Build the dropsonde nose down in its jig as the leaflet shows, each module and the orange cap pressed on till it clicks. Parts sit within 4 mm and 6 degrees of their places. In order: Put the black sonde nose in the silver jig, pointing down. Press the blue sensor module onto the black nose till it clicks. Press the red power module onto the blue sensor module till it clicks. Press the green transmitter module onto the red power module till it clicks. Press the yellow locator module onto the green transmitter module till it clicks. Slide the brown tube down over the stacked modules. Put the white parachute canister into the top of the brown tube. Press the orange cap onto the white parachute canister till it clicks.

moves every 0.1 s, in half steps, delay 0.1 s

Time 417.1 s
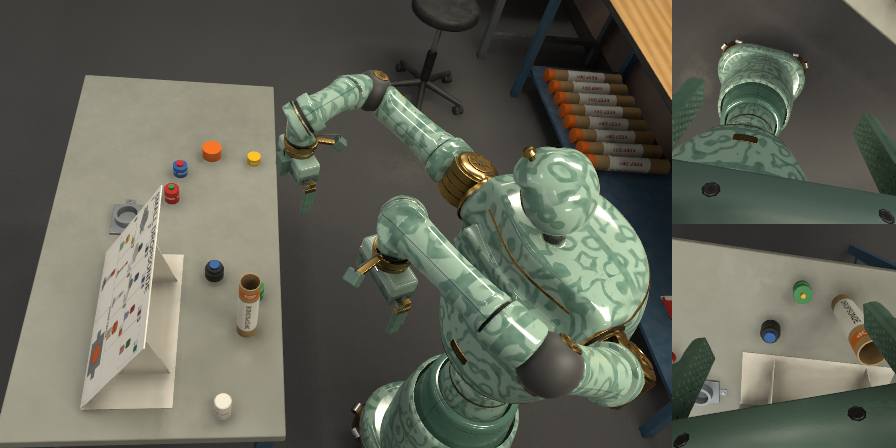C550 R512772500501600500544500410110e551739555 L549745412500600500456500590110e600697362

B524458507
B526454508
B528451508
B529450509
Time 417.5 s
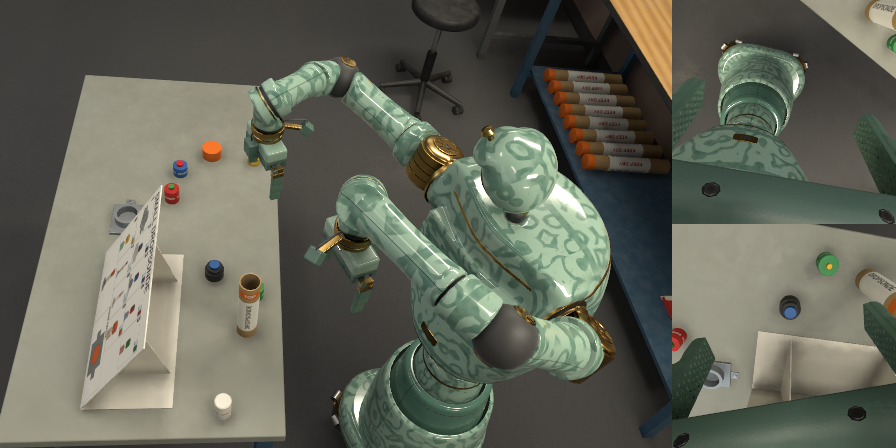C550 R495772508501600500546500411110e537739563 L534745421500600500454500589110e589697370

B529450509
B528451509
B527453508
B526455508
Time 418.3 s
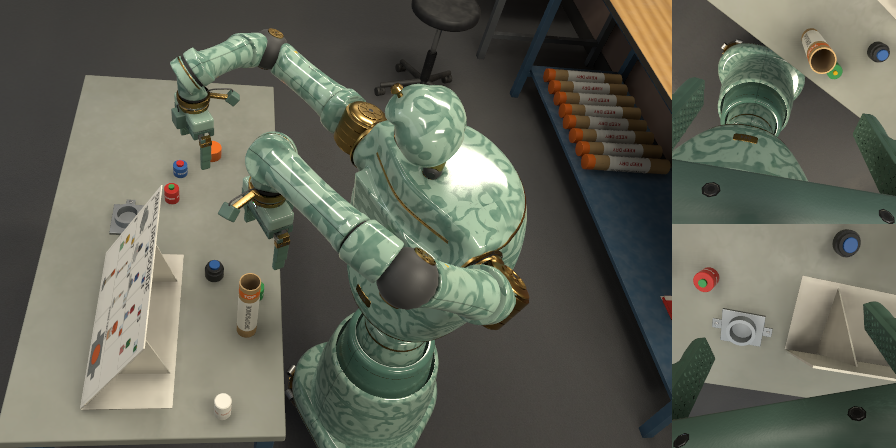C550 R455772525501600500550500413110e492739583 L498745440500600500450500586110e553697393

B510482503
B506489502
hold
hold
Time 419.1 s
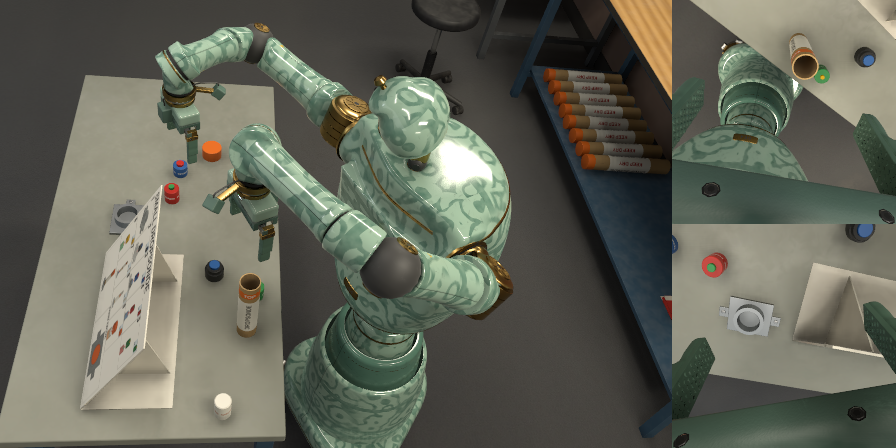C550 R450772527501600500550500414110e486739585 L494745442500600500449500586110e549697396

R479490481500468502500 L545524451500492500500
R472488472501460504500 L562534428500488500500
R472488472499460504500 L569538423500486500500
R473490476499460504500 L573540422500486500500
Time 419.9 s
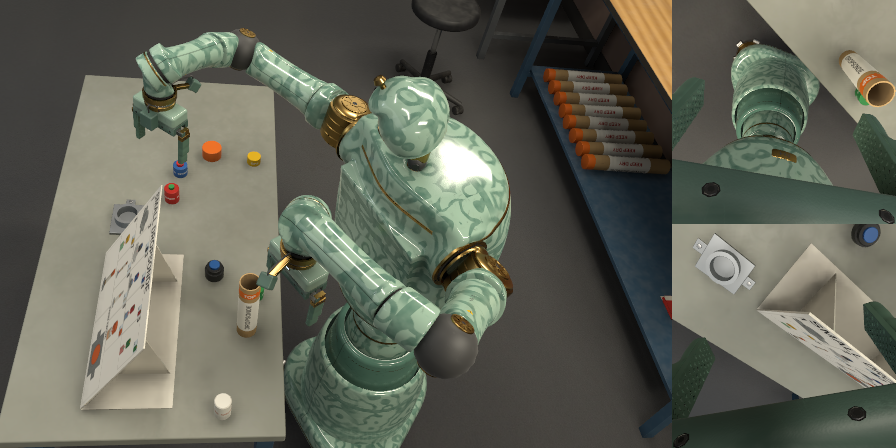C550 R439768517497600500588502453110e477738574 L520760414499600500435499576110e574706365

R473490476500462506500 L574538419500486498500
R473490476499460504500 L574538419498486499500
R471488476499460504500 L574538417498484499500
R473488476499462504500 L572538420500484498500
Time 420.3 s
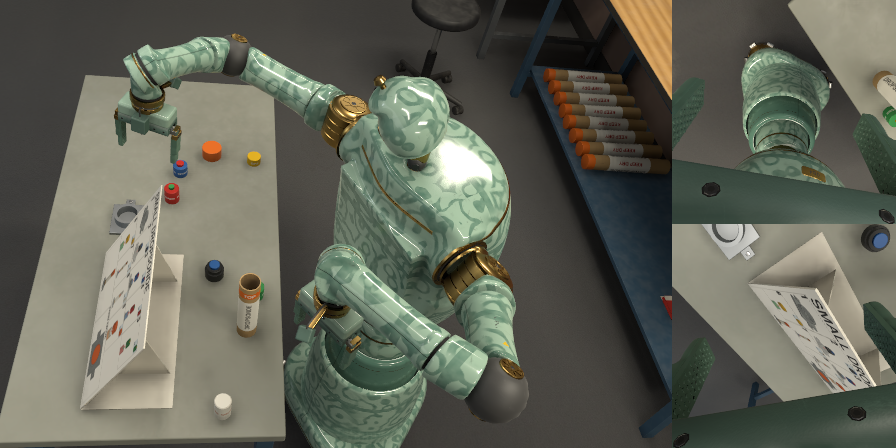C550 R434767513495600498597504476110e474738570 L533767399500600500429500570110e589713356

R473490476499460504500 L573536422500486498500
R473490474501460504500 L563532432498488500500
R471490476501462506500e486496469 L548524446498492499500
R471490476499462504500e489496472 L527512468500496498500
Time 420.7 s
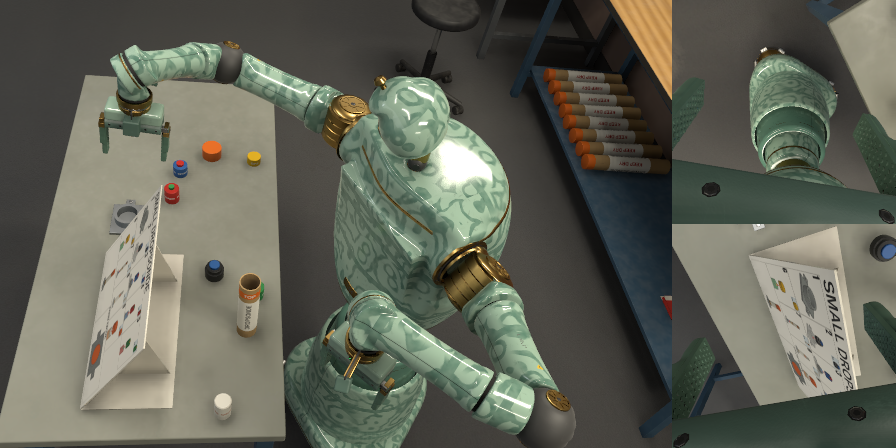C550 R427764507493600497599507508110e470738562 L548775383499600500422499563110e613725351

R471490476499460504500 L510504489500498498500
R471490476499460504500
R471490474500460506500 L500500500
R473490474500460506500e490496468
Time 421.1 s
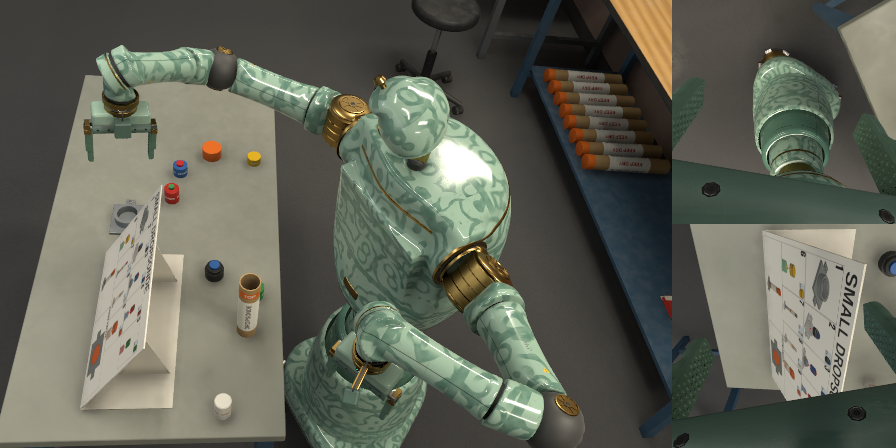C550 R421762502492600494593510536110e467739555 L549776382500600500421500562110e614726351

R473490476501460504500
R473488476499460504500
R473490476499462504500
R473490476500462506500
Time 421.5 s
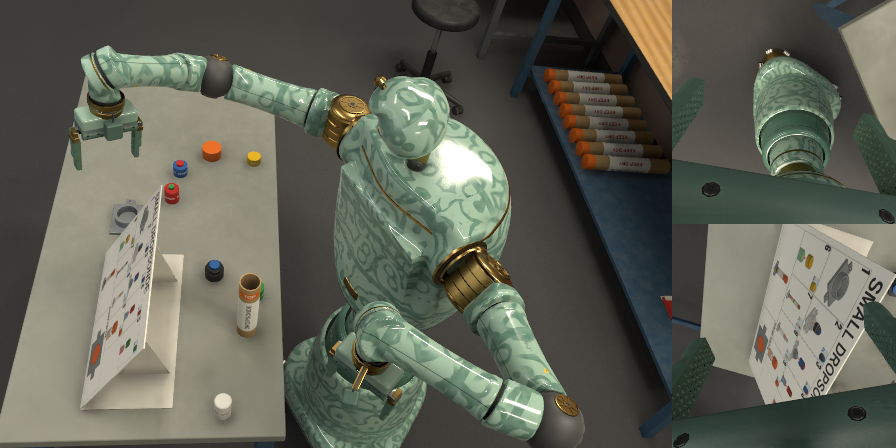C550 R415760497492599491579511561110e465738546 L549776382500600500421500562110e614726351

R473490474500460506500e494494460
R473490474499460504500
R473488476501460504500
R474490478501462506500
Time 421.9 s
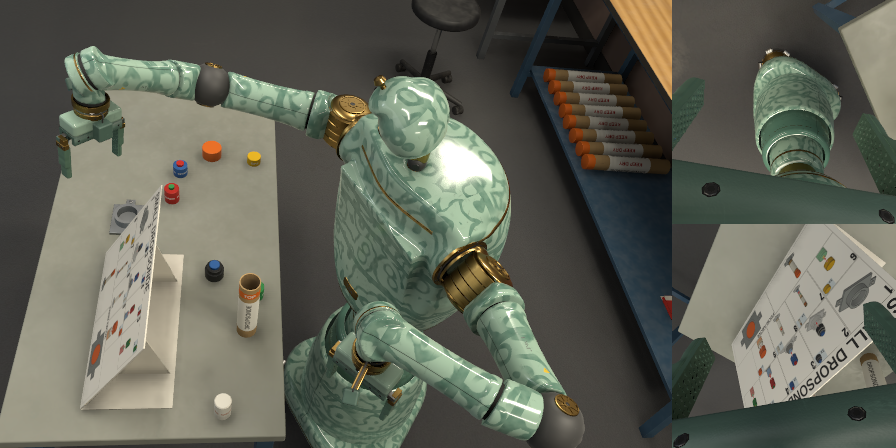C550 R410759492493599489560513579110e464737539 L549776382500600500421500562110e614726351

R476490477500466506500
R481492480499470504500
R484494486499476502500
R492496492500486502500
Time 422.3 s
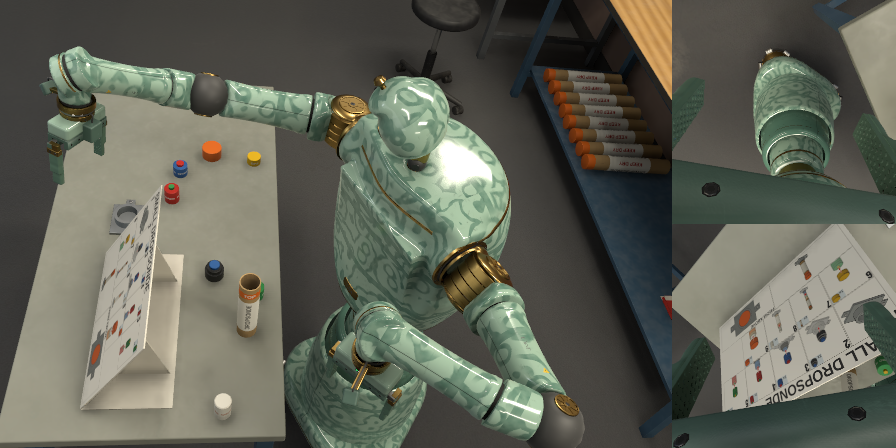C550 R404757487493599487538514591110e464734527 L549776382500600500421500562110e614726351

hold
hold
R500498502
hold
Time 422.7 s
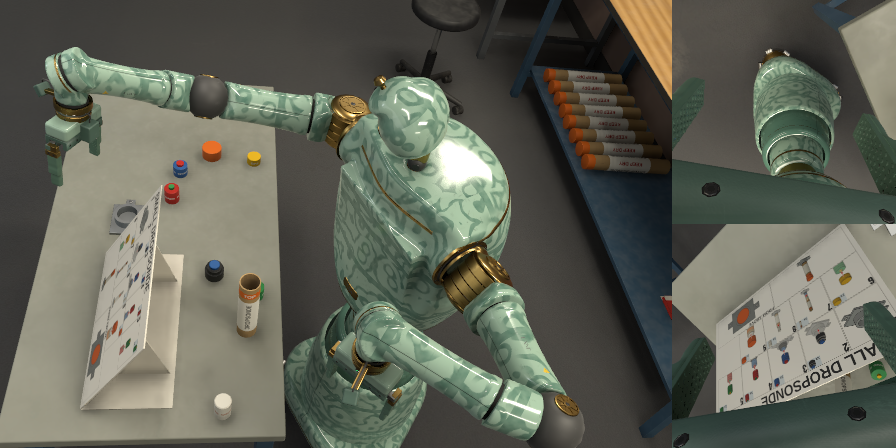C550 R404757487493599487536514592110e464734526 L549776382500600500421500562110e614726351

hold
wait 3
R508496506500502500462
R518496512500504500500
R525498516500508500500
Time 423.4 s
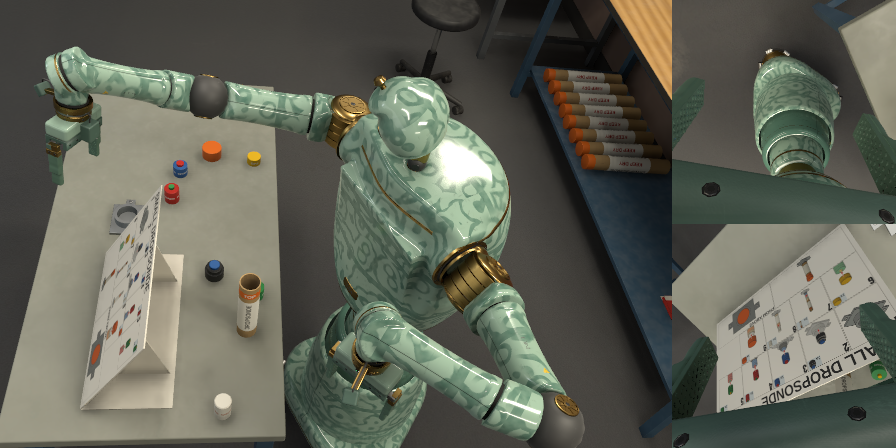C550 R404757487493599487536514592089e464734527 L549776382500600500421500562110e614726351

R532500519500510498500
R540500521501512498500e506498564
R551502522501514498500
R566506523501518496500
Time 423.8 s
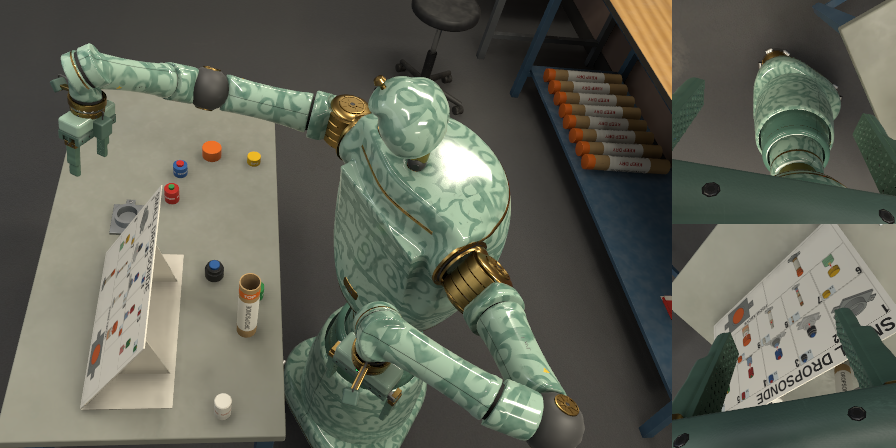C550 R412757491492599489544514589072e465736542 L549776382500600500421500562110e614726351

R577512520501520496500
R588520513501524496500
R598530506500526494500
R604540496502530493500
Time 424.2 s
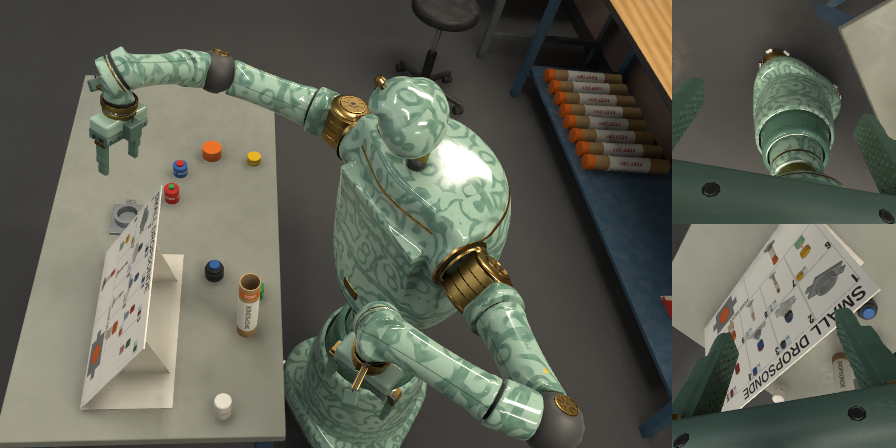C550 R425759494492599490555513582072e467736553 L549776382500600500421500562110e614726351

R605548490502530493500
R602558486502532493500
R595566484500532494500
R589576484500532494500
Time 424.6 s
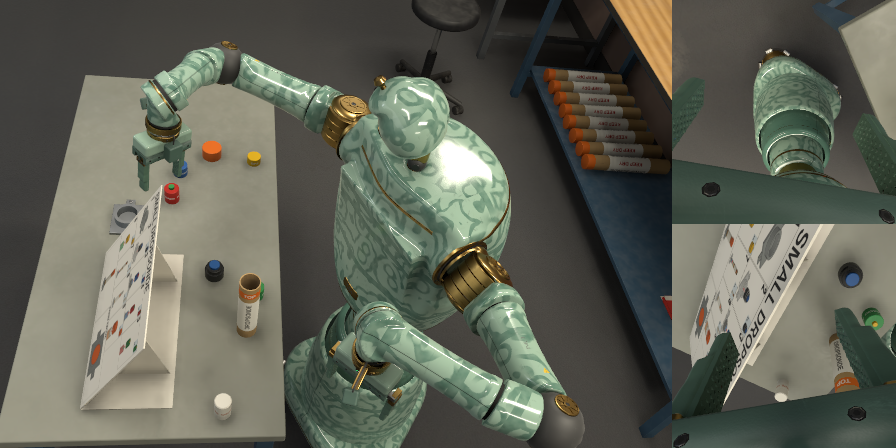C550 R449771492493600494574509567072e471739563 L549776382500600500421500562110e614726351

R583584485500532494500
R574594490502532493500
R563598494502530493500e499550496
R552604501501530496500
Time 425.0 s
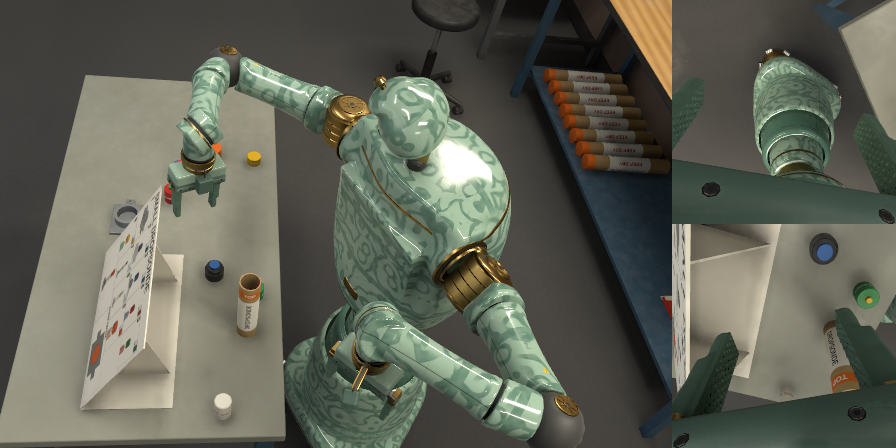C550 R464786490495600496586507550072e471743563 L549776382500600500421500562110e614726351

R541608508501532496500
R529610515501532496500
R520612522501530496500
R510610531501530496500
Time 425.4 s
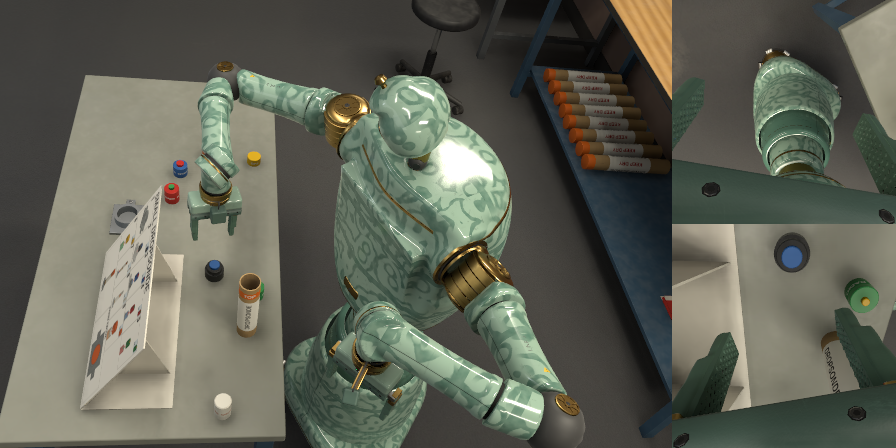C550 R473812492497600498596503527072e473757565 L549776382500600500421500562110e614726351

R503606534501530496500
R498590533501526498500
R495568528500520498500
R496538516500512498500
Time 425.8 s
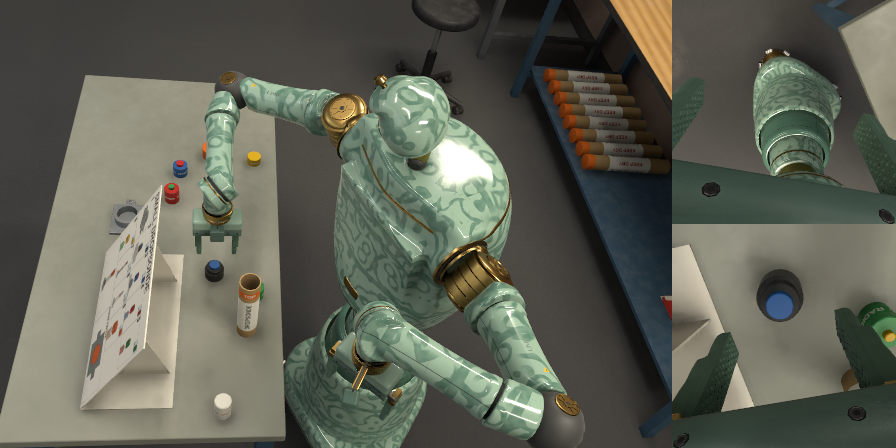C550 R474833499500600500600500508072e477764570 L549776382500600500421500562110e614726351

R500514506500504500500
hold
hold
R499512490
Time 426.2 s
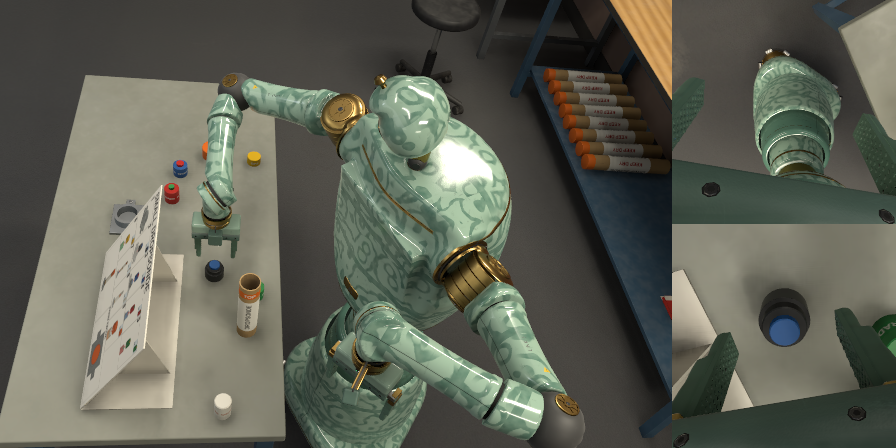C550 R473836500500600500600500504072e477765570 L549776382500600500421500562110e614726351

R497530480
R498542482
R500544492
R501540498
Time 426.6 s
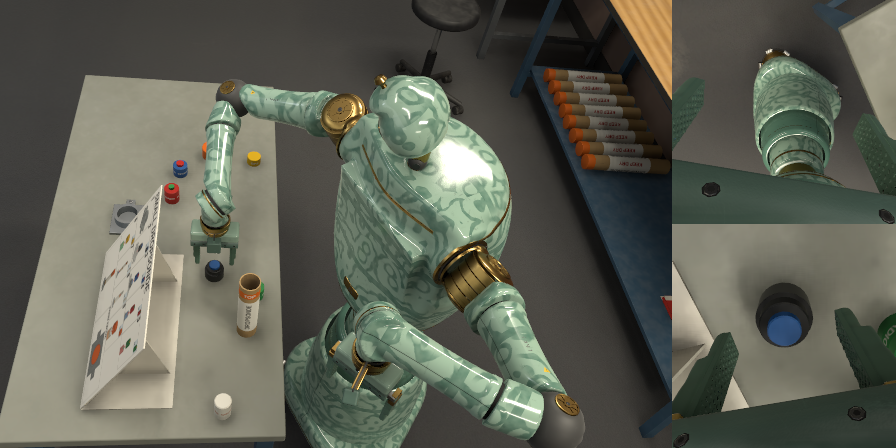C550 R473841497500600500600500505072e476768567 L549776382500600500421500562110e614726351

R500532500500500500460
R500518500500500500460
R500508500500500500460
R500506502500500500490
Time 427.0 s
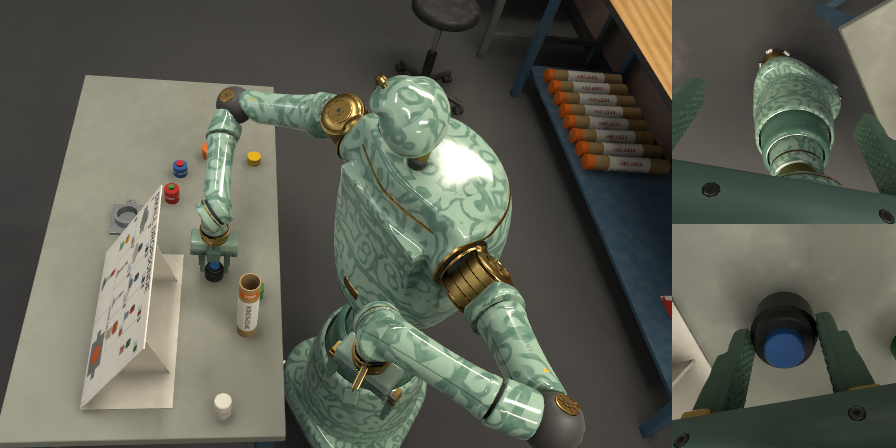C550 R473848497500600500600500505046e477771565 L549775382500600500421500562110e614726351

R500506502500500500490
R500506502500500500490
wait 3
R507476513
R513446528
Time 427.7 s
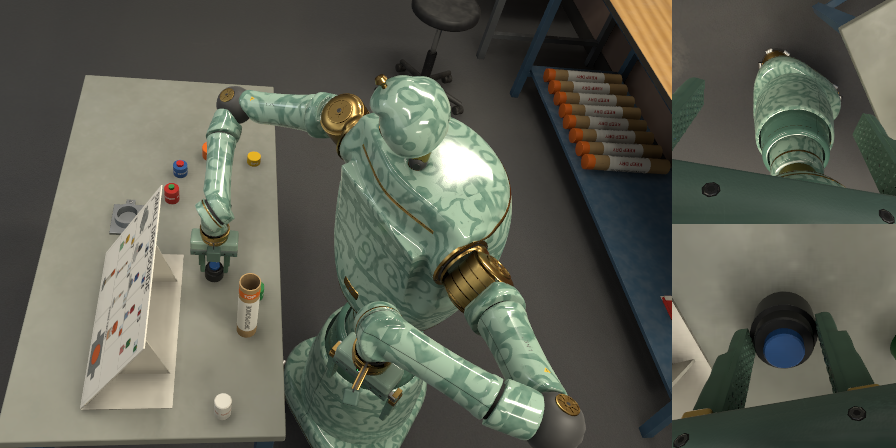C550 R473848497500600500600500505045e477771566 L549776382500600500421500562110e614726351

R518422547
R521416567
R517422582
R504430590
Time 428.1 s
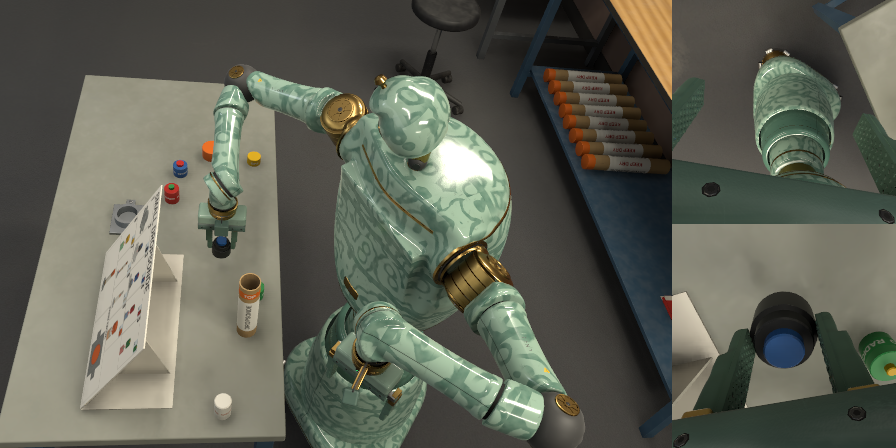C550 R477830510500600500600500504045e483759580 L549776382500600500421500562110e614726351

R483442597
R463456598
R441474591
R421490578500500502500
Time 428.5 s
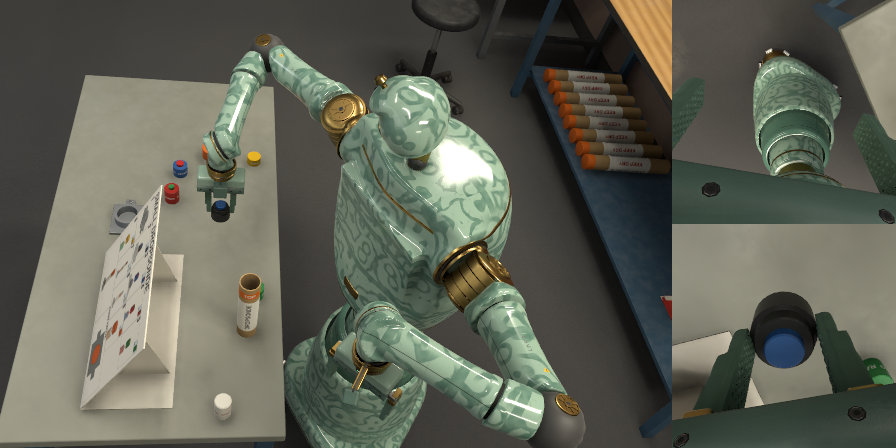C550 R470821529501600500600499504045e496748594 L549775382500600500421500562110e614726351

R403506558
R395516541
R390522524
R389524512
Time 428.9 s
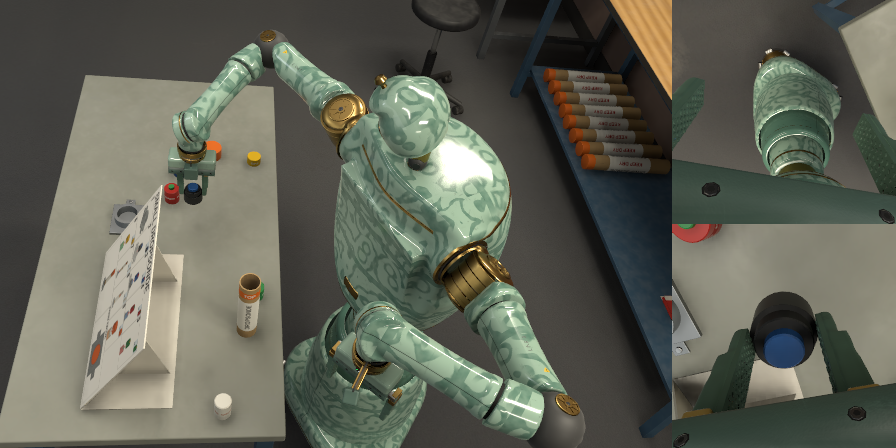C550 R452823539501600500600499505045e496748594 L549776382500600500421500562110e614726351

R386528500
R390528491
R395528485e444530434
R398528481
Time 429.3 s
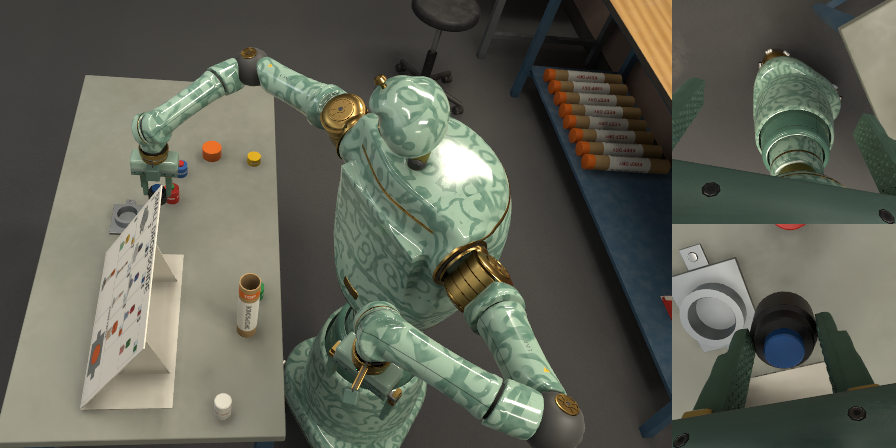C550 R427830538501600500600499505045e482757580 L549776382500600500421500562110e614726351

R412522479
R433518480
R462510487
hold
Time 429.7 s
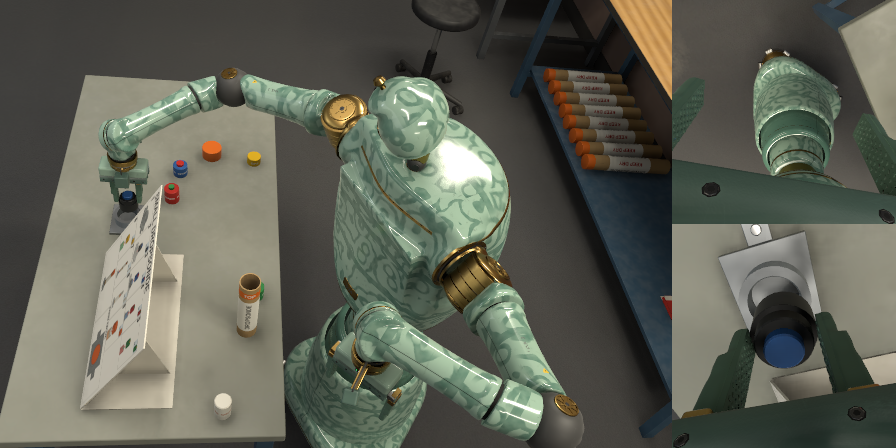C550 R413834535501600500600499505045e474761567 L549776382500600500421500562110e614726351

hold
hold
R499518504
R498536509
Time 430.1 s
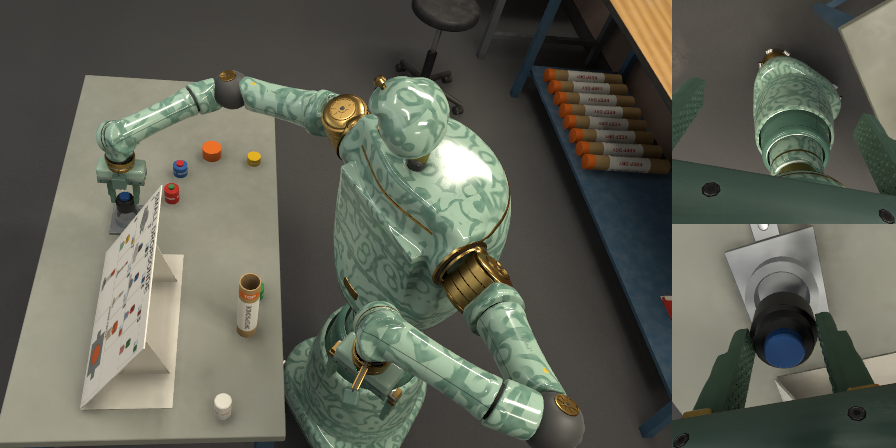C550 R412834535500600500600500505045e474761567 L549776382500600500421500562110e614726351

R500544508
R500542502
R502536500
R500528500500500500526
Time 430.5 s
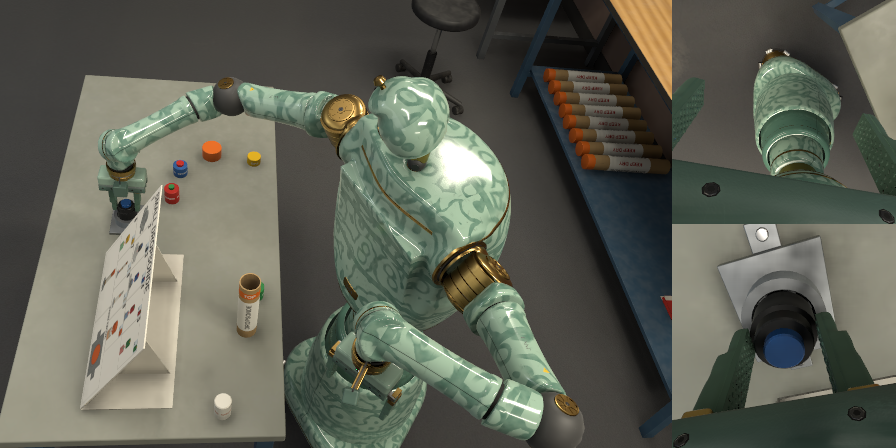C550 R412843536500600500600500505045e474765565 L549776382500600500421500562110e614726351

hold
hold
hold
hold
hold
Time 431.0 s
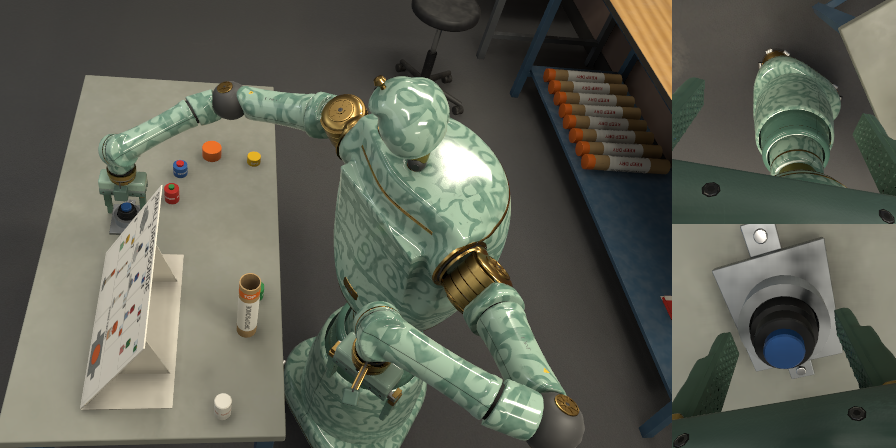C550 R412846536500600500600500505071e474767564 L549776382500600500421500562110e614726351

R500468500
R503438505500500500492
R515426527
R528436555
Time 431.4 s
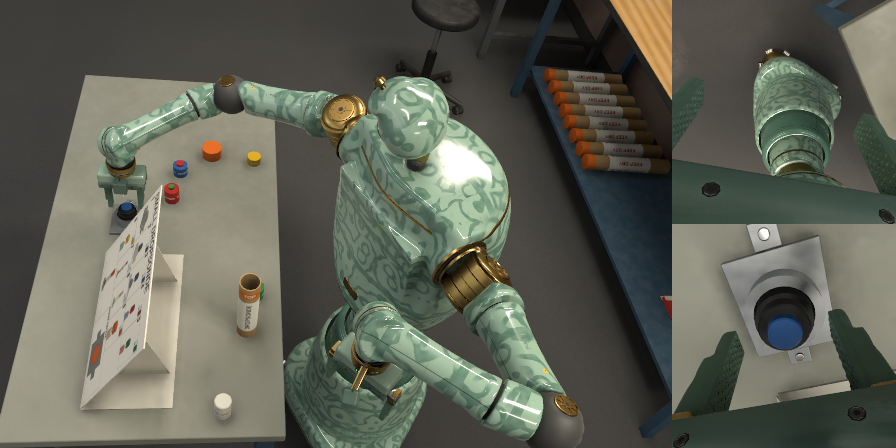C550 R413836538500600500600500505063e476762569 L549776382500600500421500562110e614726351

R539458579
R546480591
R549498597
R549504597500500500500
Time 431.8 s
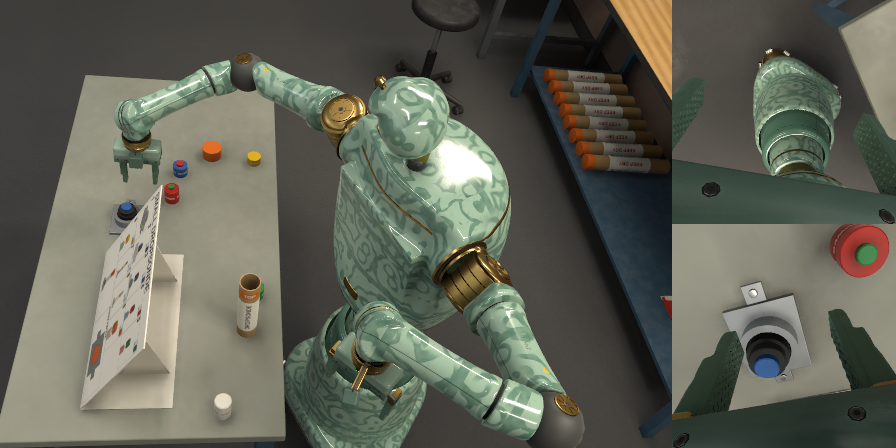C550 R422831556500600500600500505063e485756584 L549776382500600500421500562110e614726351

R549510597
R549516595
R549522595
R545524590
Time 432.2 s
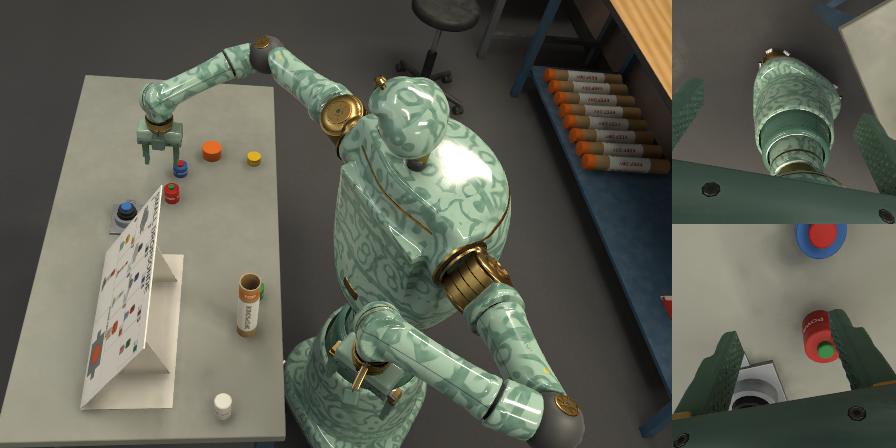C550 R431833573500600500600500505063e493751592 L549776382500600500421500562110e614726351

R538522577
R529520559
R516512531
hold
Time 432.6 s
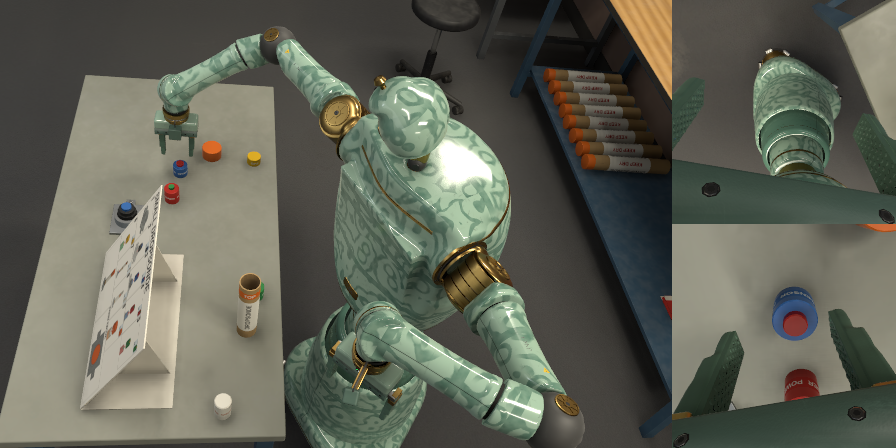C550 R438838587500600500600500505063e500747597 L549776382500600500421500562110e614726351

hold
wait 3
R500500498
hold
R500500500
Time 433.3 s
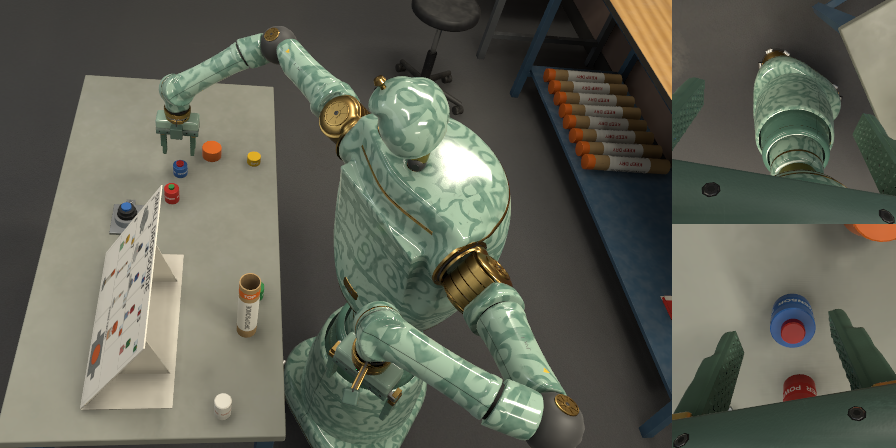C550 R439838588500600500600500505063e500746597 L549776382500600500421500562110e614726351

hold
hold
R507516486
R510534475
R509548479
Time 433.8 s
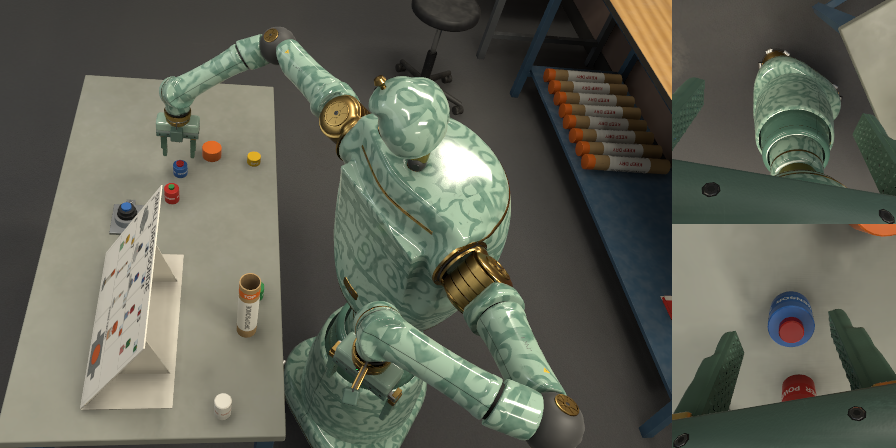C550 R439840586500600500600500505063e500747597 L549776382500600500421500562110e614726351

R504554493
R501550498
R500540500500500502460
R500524500500500502460
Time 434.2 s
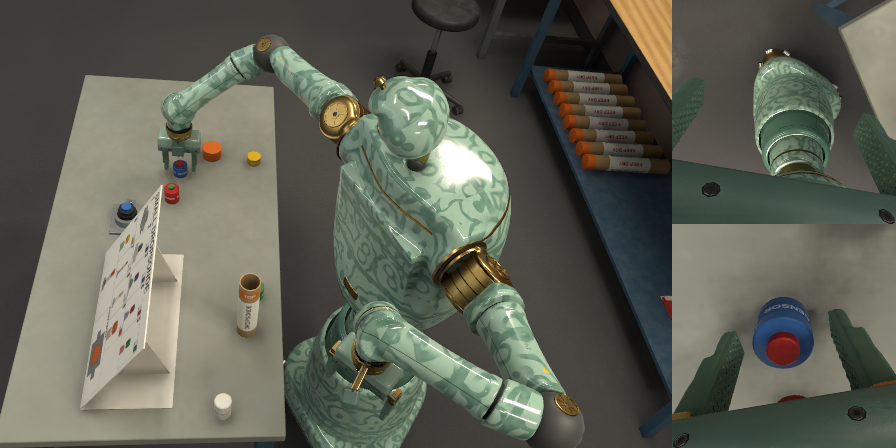C550 R440851584500600500600500505061e496751594 L549776382500600500421500562110e614726351

R500510502500500500460
R502506501500500500490
R502506500500500500490
R502506500500500500490
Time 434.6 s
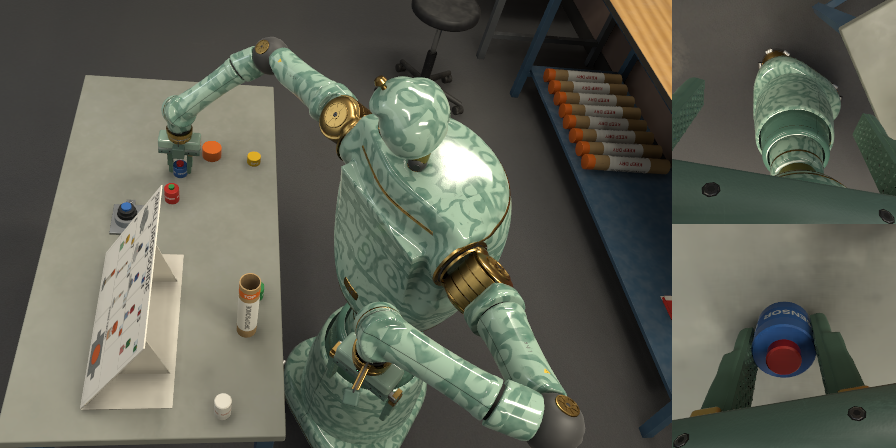C550 R440852584500600500600500504038e496753594 L549776382500600500421500562110e614726351

hold
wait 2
R500476500
R499444494
R488418476
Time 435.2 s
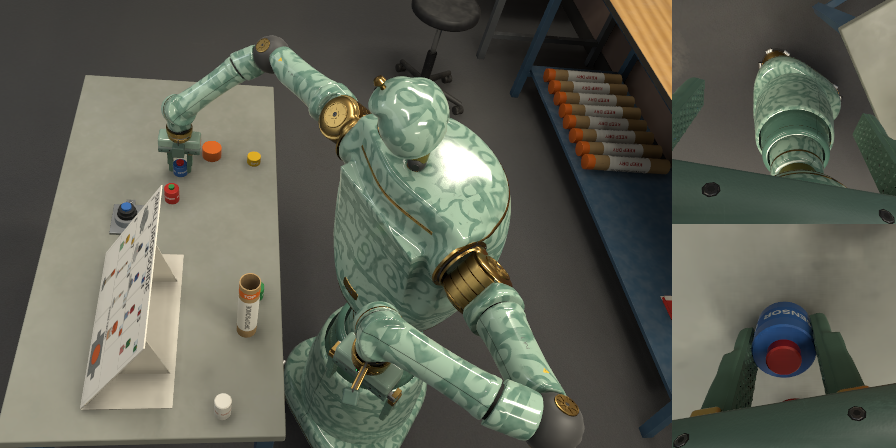C550 R440849584500600500600500504038e496752594 L549776382500600500421500562110e614726351

R478412454
R464430433
R457452418500500498500
R452472409
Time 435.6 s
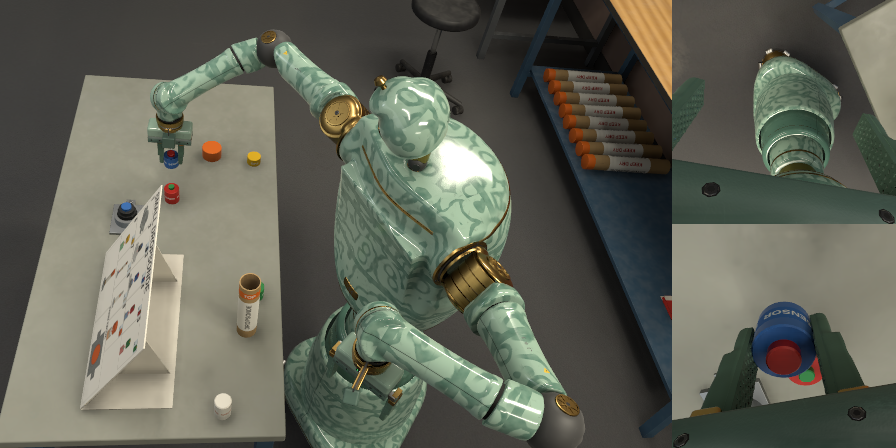C550 R434834573499600500600501504038e497748595 L549776382500600500421500562110e614726351

R449482406e447526454
R448490402e442526443
R449492404
R453498405
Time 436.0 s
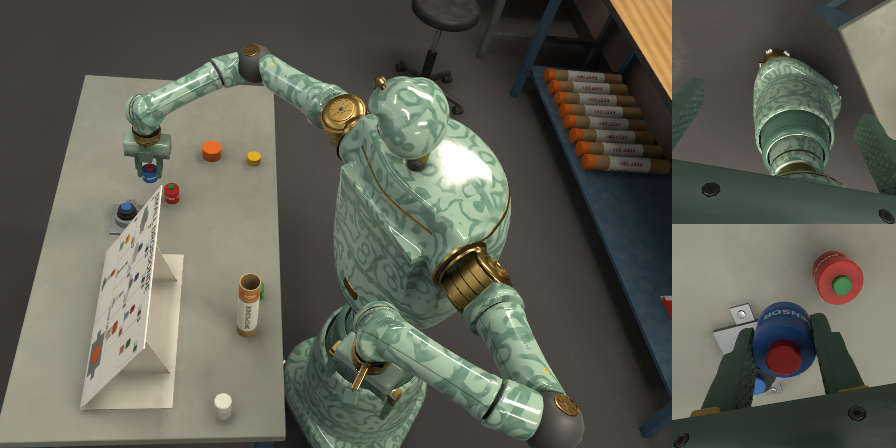C550 R422830551500600500600500504038e484756582 L549775382500600500421500562110e614726351

R452498409
R457498422
R468498438
R483498465
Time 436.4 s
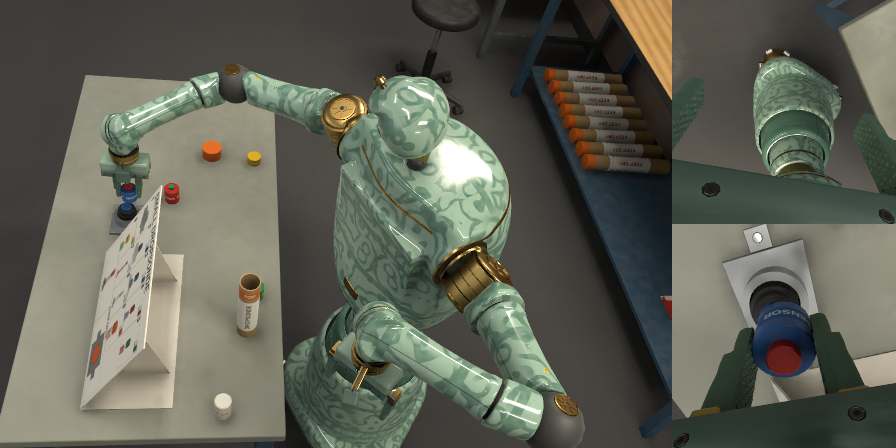C550 R413830535500600500600500504038e475760569 L549776382500600500421500562110e614726351

hold
hold
hold
hold
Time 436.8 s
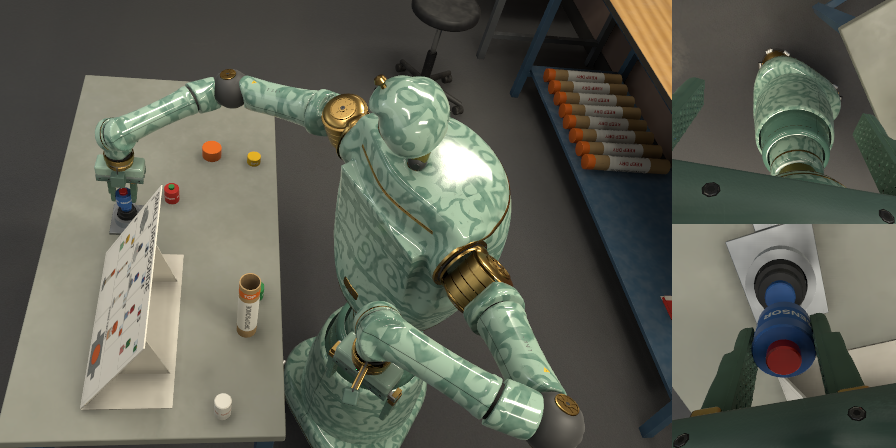C550 R412830533500600500600500504038e474760567 L549775382500600500421500562110e614726351

hold
hold
R500500502
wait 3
R501512512
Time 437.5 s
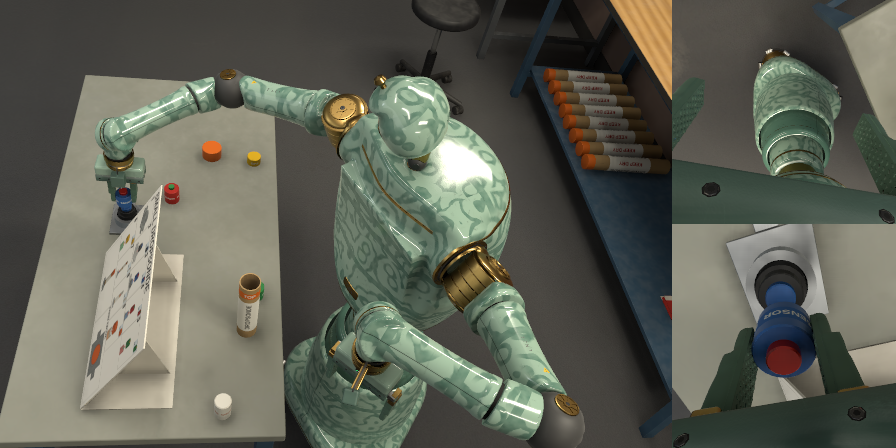C550 R412830533500600500600500504038e474760567 L549776382500600500421500562110e614726351

R500528523
R499534521
R501530510
R500528502
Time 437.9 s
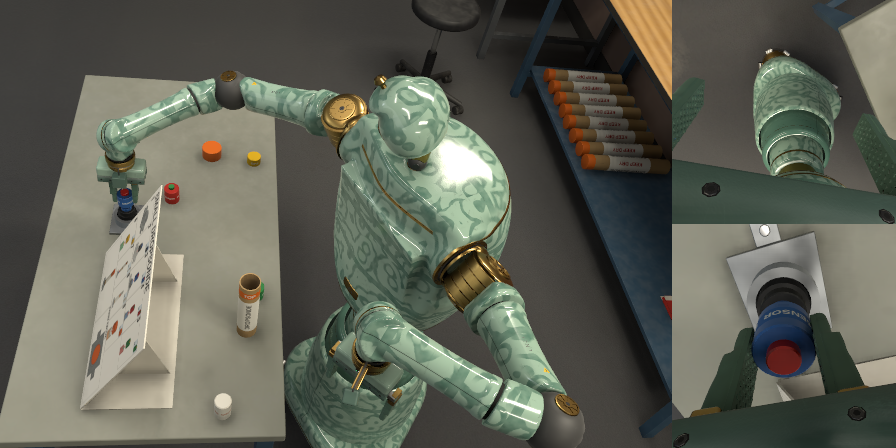C550 R412836537500600500600500504038e475763567 L549776382500600500421500562110e614726351

R502526500
R502532501
R500542502
R500544502
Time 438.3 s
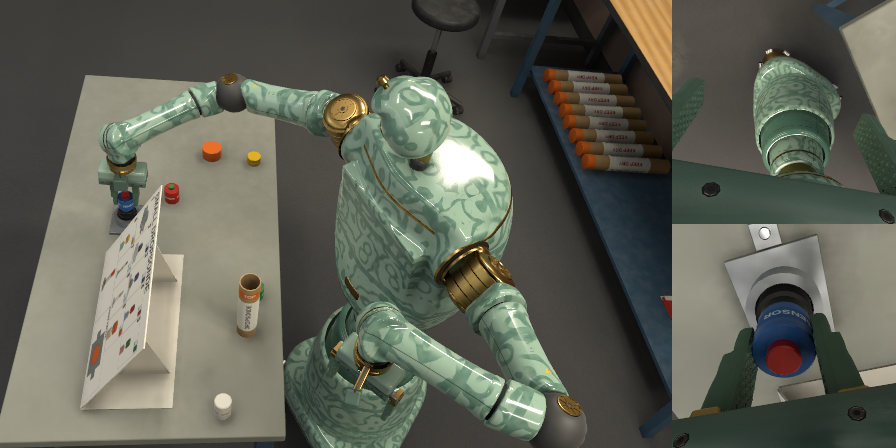C550 R412837537499600499600501504038e475764567 L550775382500600500421500562110e614726351

R502540500
R494506501500500498500
hold
hold
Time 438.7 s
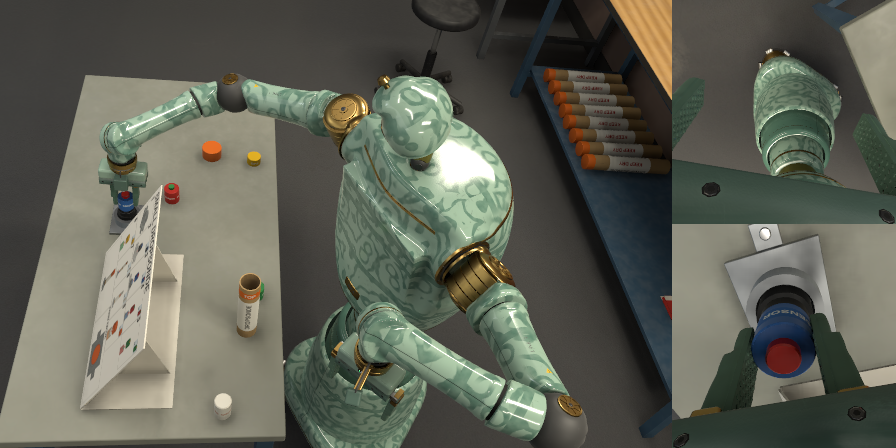C550 R412838537499600498600502504038e475764567 L550776382500600500421500562110e614726351

hold
hold
R500504500511500501500
R500502500519500501500
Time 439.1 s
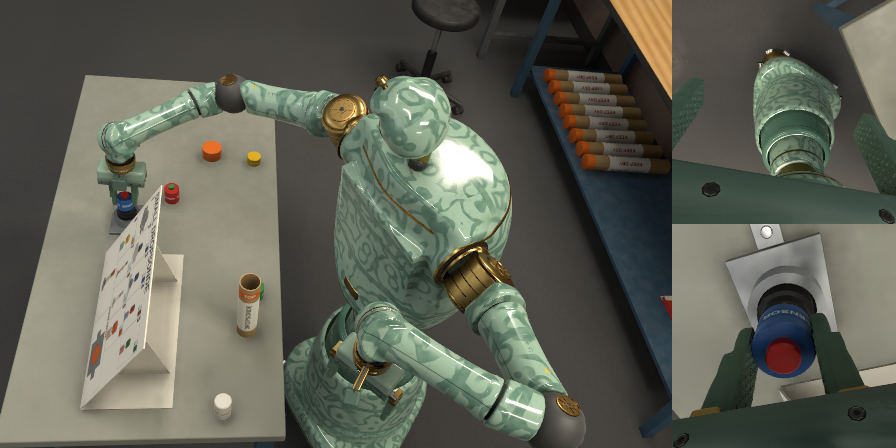C550 R412838537499600497600501504038e475764567 L549775382500600500421500562110e614726351

R500502500515500502500
R500502502
hold
hold
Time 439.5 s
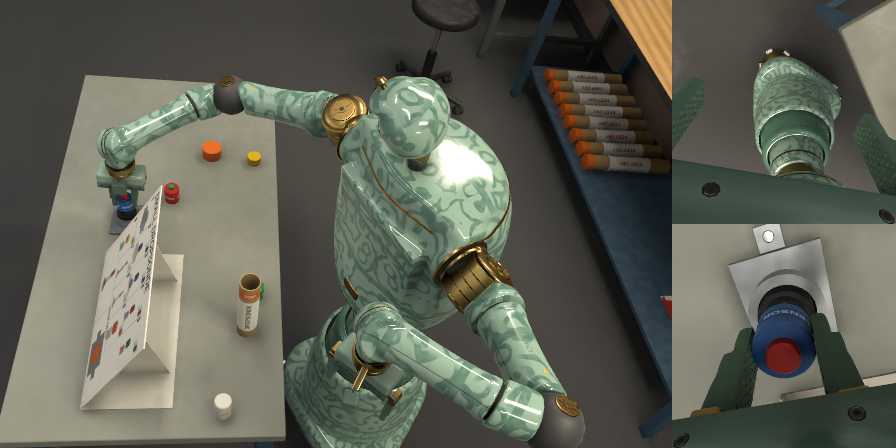C550 R412838536498600506600502504038e474764566 L549776382500600500421500562110e614726351

R500512502501500498500
R501522504503500497500
R500532502
R500536502
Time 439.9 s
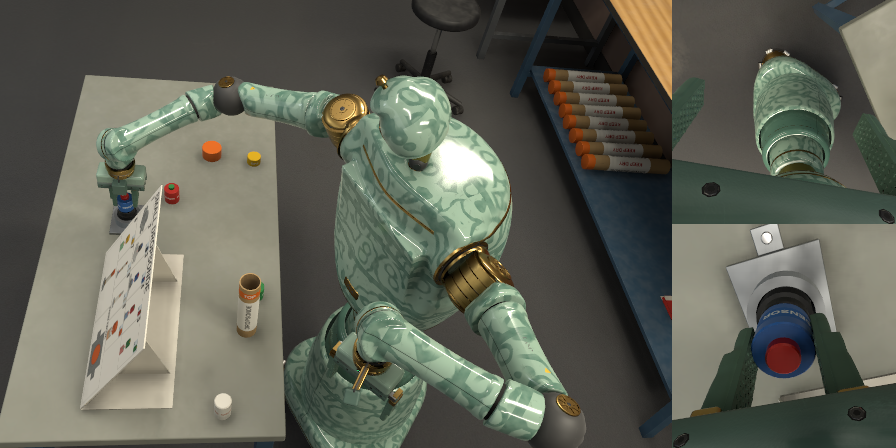C550 R412838537499600506600500504038e474764564 L550775382500600500421500562110e614726351

R501532504
R501530504
R501518504
R501508504498500499526
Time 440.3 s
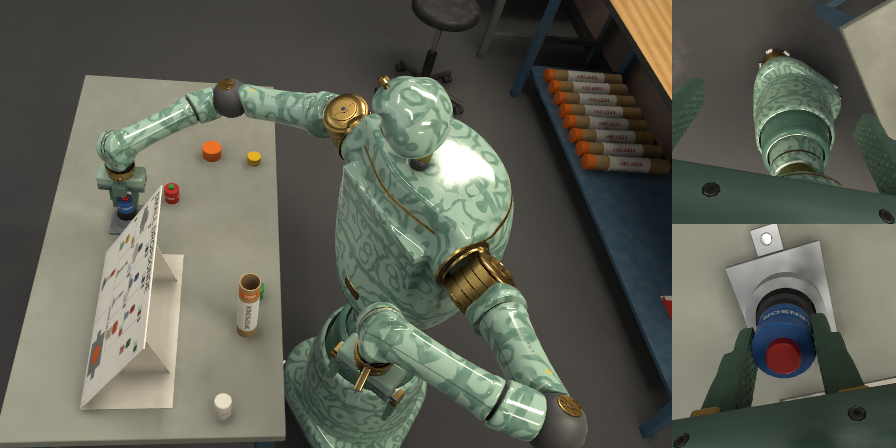C550 R412839536499600508600500504038e474765563 L550776381500600500421500562110e614726351

R501504504
R500502502500500500500
hold
hold
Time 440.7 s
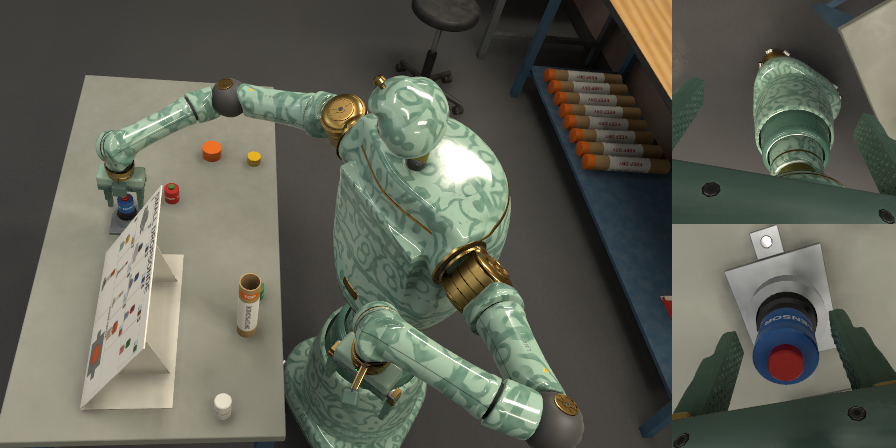C550 R412840537500600507600500504064e474765564 L549776382500600500421500562110e614726351

hold
hold
hold
hold
